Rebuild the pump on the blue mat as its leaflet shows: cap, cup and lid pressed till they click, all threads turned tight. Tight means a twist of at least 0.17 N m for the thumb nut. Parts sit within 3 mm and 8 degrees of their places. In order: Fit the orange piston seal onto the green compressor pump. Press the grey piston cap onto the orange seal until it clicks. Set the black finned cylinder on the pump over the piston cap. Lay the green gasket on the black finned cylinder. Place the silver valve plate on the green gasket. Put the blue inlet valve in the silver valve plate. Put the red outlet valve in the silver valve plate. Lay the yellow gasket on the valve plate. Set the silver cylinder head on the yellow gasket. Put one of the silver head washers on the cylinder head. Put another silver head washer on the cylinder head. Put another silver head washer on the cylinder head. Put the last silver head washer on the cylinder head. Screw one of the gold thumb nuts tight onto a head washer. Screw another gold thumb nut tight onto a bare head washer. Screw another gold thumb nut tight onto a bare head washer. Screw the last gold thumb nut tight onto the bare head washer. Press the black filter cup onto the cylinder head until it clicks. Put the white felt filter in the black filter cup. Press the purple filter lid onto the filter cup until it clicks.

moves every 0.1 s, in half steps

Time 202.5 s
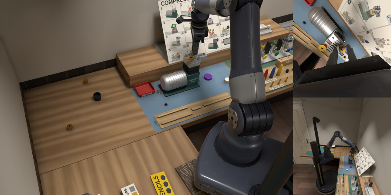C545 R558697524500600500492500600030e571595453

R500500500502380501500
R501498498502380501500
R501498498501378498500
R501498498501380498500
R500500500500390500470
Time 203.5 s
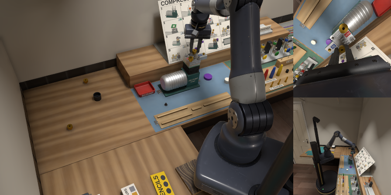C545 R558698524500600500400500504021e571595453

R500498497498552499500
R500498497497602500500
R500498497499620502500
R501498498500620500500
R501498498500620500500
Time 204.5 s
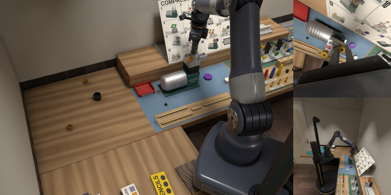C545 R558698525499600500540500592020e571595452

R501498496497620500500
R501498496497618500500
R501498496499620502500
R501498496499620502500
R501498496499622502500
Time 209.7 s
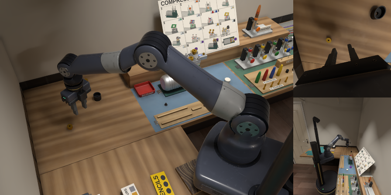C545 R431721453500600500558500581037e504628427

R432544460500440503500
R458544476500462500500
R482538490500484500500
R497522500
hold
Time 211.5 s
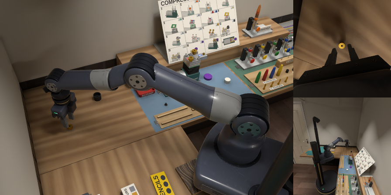C545 R420731447500600500531500595037e497643424

R501530498
R501536498
R502528501
R502514501
hold
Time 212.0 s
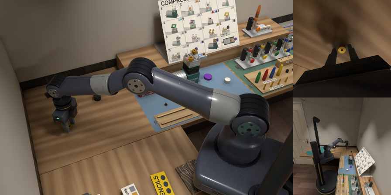C545 R420739447500600500531500595037e496648425

R503498500
R503498500500500500463
hold
hold
hold
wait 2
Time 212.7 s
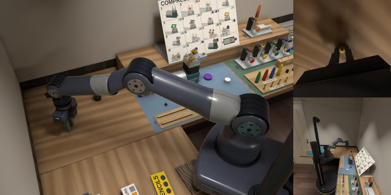C545 R420739447500600500531500595020e496648425

R504480501
R507460504500498500500
R522442511499492502500
R542436519500486500500
R564440532500478500500
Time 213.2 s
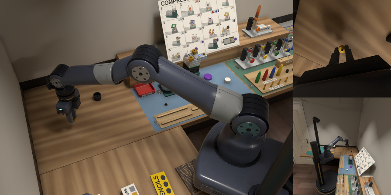C545 R426726450500600500524500597020e500636425

R584452540500470500500
R591458543500468500500
R591458543500468500500
R593458545501468498500
R594458543501468498500
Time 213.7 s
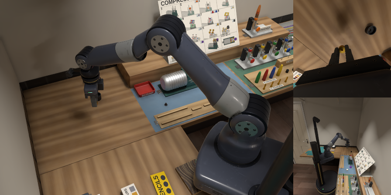C545 R450715462500600500494500600020e515614430

R592458542500468500500
R590460542500468500500
R593462545501466498500
R591464543501466498500
R591464543500468500500
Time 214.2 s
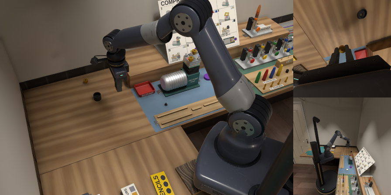C545 R475705473500600500463500593020e531599433

R594464543500468500500
R595466544501466498500
R594468546501466498500
R593470545501466498500
R594472543501466498500
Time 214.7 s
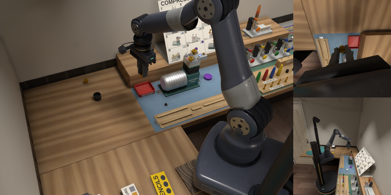C545 R500696485500600500436500577020e548591434

R594474543500466500500
R593476545500466500500
R594478546501466498500
R597480546501466498500
R595480544501466498500
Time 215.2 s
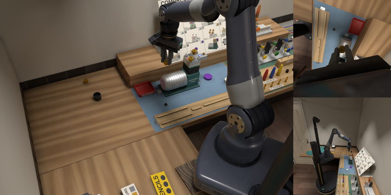C545 R523691496500600500417500556020e560587434

R595480544501466498500
R594480546500464500500
R596482547500464500500
R594482546501466498500
R593486545501466498500
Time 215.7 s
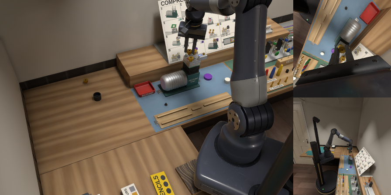C545 R549686508500600500404500527020e570586437

R581504537501470498500
R564526529501476498500
R536536516
R511536506500496500500
R500522500
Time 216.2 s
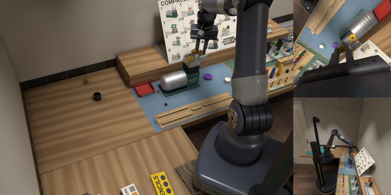C545 R563693515500600500400500509020e574589443

hold
hold
hold
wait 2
R498500496
R497500495
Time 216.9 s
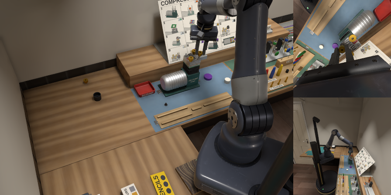C545 R563693514500600500400500509020e574589444

hold
hold
R500500500
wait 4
R500500500
R499502502
R500504500
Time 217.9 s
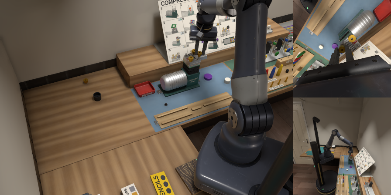C545 R562694515500600500400500509020e574589444

R500508500
R501508498
R501508498
hold
hold
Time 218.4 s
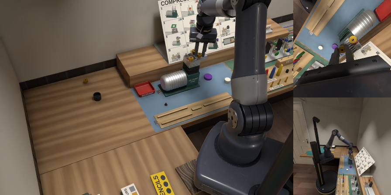C545 R562696514500600500400500509020e574590445

hold
R500504500
R500510500500508500500
R500508500500550500500
R500502500500594500500
R500502500500616500500
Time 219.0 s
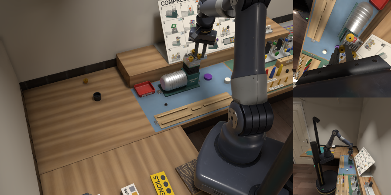C545 R562697515500600500406500533020e574590446

R500502500500620500500
R500502500500620500500
R500502500499622502500
R500502500499620502500
R500502500500620500500
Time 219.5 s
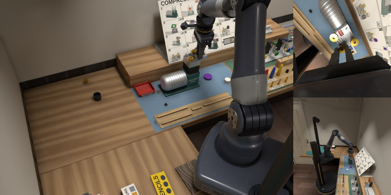C545 R562697515500600500499500600020e574590446

R500502500500622500500
R500502500499620502500
R500502500499622502500
R500502500499622502500
R500502500499622502500
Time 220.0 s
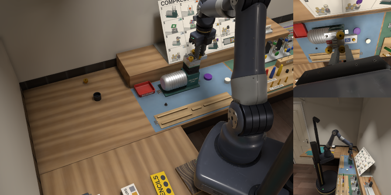C545 R562697515500600500590500544020e574590445

R500502500499622502500
R500502500499622502500
R500502500499622502500
R500502500499620502500
R500502500499620502500
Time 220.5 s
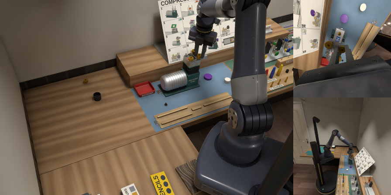C545 R562697515500600500585500447020e574590446

R500502500502620501500
R500502500500622500500
R500502500499622502500
R500502500500622503500
R500502500500620500500
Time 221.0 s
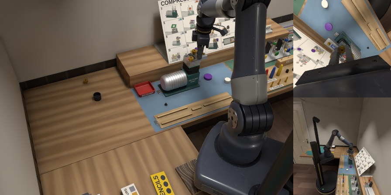C545 R562697515500600500479500402020e574590445

R500502500500620500500
R500502500499622502500
R500502500499614502500
R500502500500570500500
R500500500500528500500
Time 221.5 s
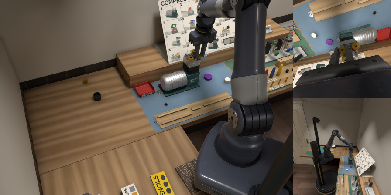C545 R562697515500600500408500461020e574590445

hold
hold
R500502500500450500510
R500502500500400500509
R500500500500380500500
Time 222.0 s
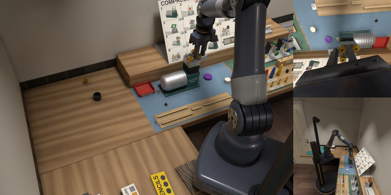C545 R562698515500600500426500433029e574590446

R501498498502380501500
R501498498503380500500
R501498498501380498500
R498500499501380498500
R498500499500380500500
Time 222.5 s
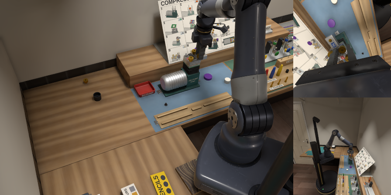C545 R562697515500600500517500401029e574590445

R501500498500380500500
R501500498500380500500
R501498498501380498500
R500498500501380498500
R500500500500380500500
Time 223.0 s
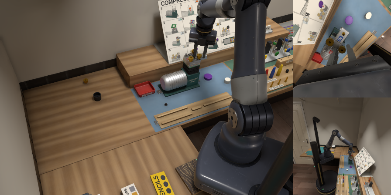C545 R562697515500600500599500483029e574590446

R500500500500380500500
R501498498500380500500
R500498497501380498500
R500500497503378500500
R501500498500380500500
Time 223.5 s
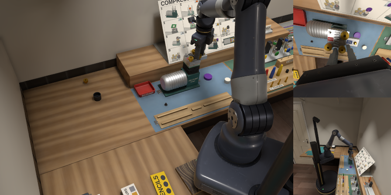C545 R562697514500600500557500582029e574590445

R500498500500382500500
R500500500501380498500
R501500498503378500500
R501498498500378500500
R500498500500380500500
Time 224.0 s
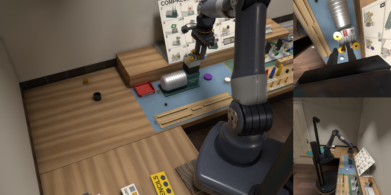C545 R562697515500600500461500592029e574590446

R498500499501396498471
R500500497500480500500
R501498498500568500500
R500498500500612500500
R500498500500620500500
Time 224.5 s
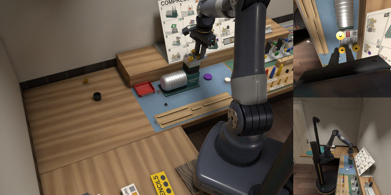C545 R562697515500600500455500589022e573590446

R500498500500620500500
R500498500499620502500
R500498500499620502500
R500498500499620502500
R500498500500620500500
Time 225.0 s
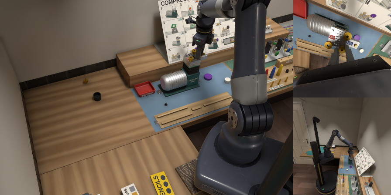C545 R562697515500600500561500579022e574590446

R500498500499620502500
R500498500499620502500
R500498500499622502500
R500498500499622502500
R500498500500620500500
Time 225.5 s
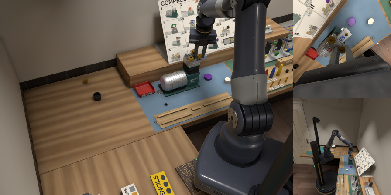C545 R562698515500600500598500479022e574590446

R500498500500620500500
R500498500500620500500
R500498500500622500500
R500498500500622500500
R500498500499620502500
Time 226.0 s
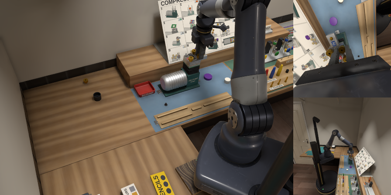C545 R562698515500600500524500403021e573590446

R500498500499620502500
R500498500500620500500
R500498500500620500500
R500498500500620500500
R500498500500612500500
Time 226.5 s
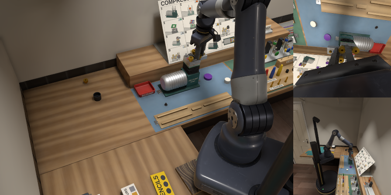C545 R562698515500600500422500437021e573590446

R500498500500570500500
hold
hold
hold
R500498500500450500510
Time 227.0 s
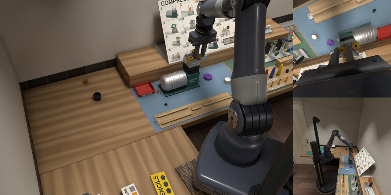C545 R562698515500600500407500464021e573590446

R500498500500400500508
R501498498500382500500
R501498498500380500500
R500500497500380500500
R500500497502380501500
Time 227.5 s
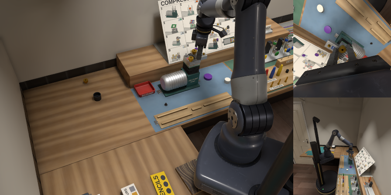C545 R562697515500600500483500401029e574590446

R501500498502380501500
R501498498501378498500
R500500500501378498500
R498500499501378498500
R501500498500380500500
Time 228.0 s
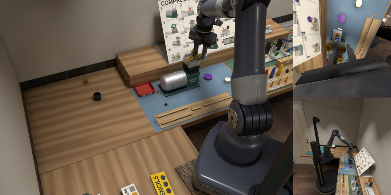C545 R562697515500600500582500442029e574590446

R501498498500380500500
R500498500500380500500
R500498500501380498500
R501500498501380498500
R500500497500380500500
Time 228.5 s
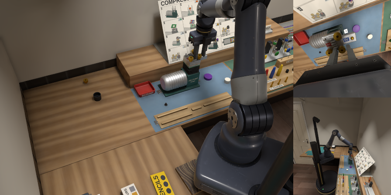C545 R562697515500600500587500549029e574590446

R500498497500380500500
R500498500502380501500
R500500500503380500500
R501500498501382498500
R501498498501380498500
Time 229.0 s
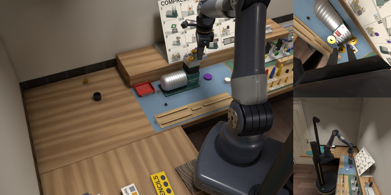C545 R562697515500600500505500600029e574590446

R500498500500378500500
R500500500500378500500
R501500498501398498471
R500498497500480500500
R498498499500570500500
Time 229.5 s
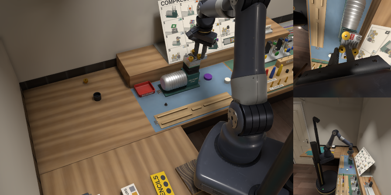C545 R562697515500600500423500564022e574590446

R498498499500612500500
R498498499500620500500
R498498499499620502500
R498498499499622502500
R500498500499622502500
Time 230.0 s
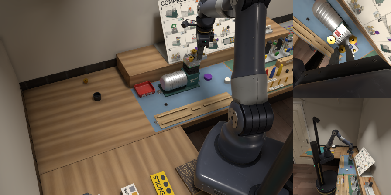C545 R562697514500600500520500598022e574590446

R500498500500620500500
R500498500500620500500
R500498500499620502500
R500498500499620502500
R500498500499622502500
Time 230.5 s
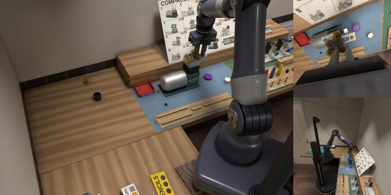C545 R562697514500600500597500524022e574590446

R500498500500620500500
R500498500500620500500
R500498500502620501500
R500498500500620500500
R502498501499620502500
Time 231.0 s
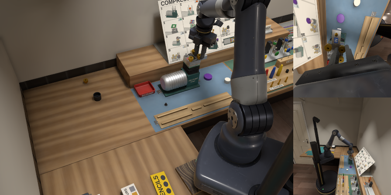C545 R562697514500600500572500430022e573590446

R502498501499620502500
R502498501500622500500
R502498501500622500500
R501498498500620500500
R501498498500618500500
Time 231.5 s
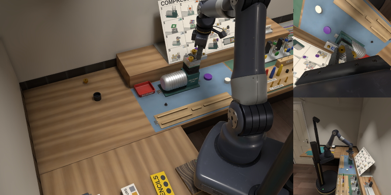C545 R562698515499600500458500409022e574590446

R501498498500620500500
R501498498498612499500
R501498498499570502500
R501498498499524502500
R501498498500506500500
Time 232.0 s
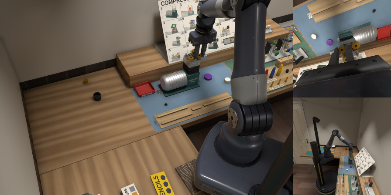C545 R562698515500600500407500463022e574590446

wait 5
R501496498
hold
hold
R501496498500450500510
R501496498500400500508
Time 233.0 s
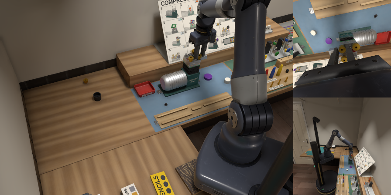C545 R562697515500600500418500442029e574590446

R501498498501380498500
R501500498501378498500
R501500498500378500500
R500500500500380500500
R500500500500382500500
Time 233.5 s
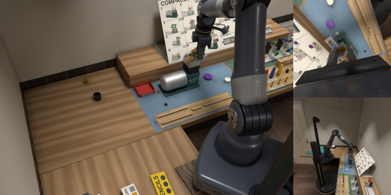C545 R563697515500600500506500400030e574590446

R500498497501380498500
R500498497503378500500
R500498497500380500500
R501500498500380500500
R500500500500380500500
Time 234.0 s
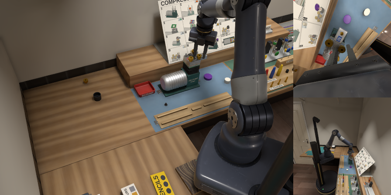C545 R562697514500600500593500462030e574590445

R500500500501380498500
R500500500501380498500
R501498498500380500500
R501498498500380500500
R501500498501380498500
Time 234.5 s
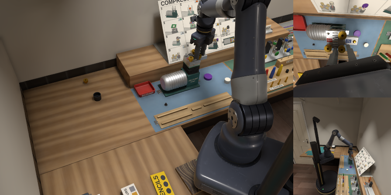C545 R563697515500600500574500567030e574590446

R500500500501380498500
R498498499500380500500
R498498499500380500500
R501498498502380501500
R501500498502380501500
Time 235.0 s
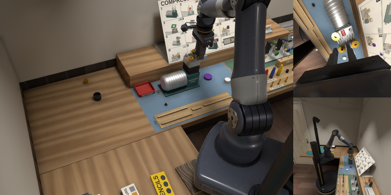C545 R563697515499600500461500592030e574590446

R501500498501378498500
R500500500501396498470
R500498500500480500500
R501498498500570500500
R501498498500612500500
